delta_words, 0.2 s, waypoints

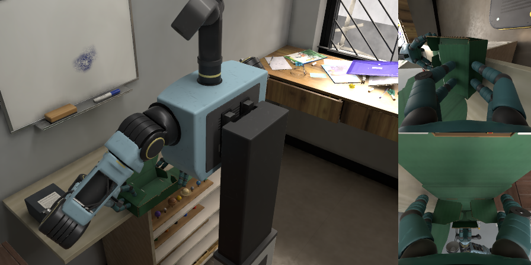R -125 987 1181, -48 68 -55, 75 0 -66, 112, tips 19 -71 128, 19 70 128, -19 72 128, -19 -72 128. L -268 951 1014, 49 70 53, -48 72 -51, 27, tips 19 20 131, 19 -23 132, -19 -23 132, -19 19 131. Base. Camera 1865, 0 55 84, 100 0 0

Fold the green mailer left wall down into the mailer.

R left 1 tipaway 0t500500500i500500500m500494502r500503501 L right 1 down 2 tipaway 0 close 2t500500500i500503499m500502500r500500500
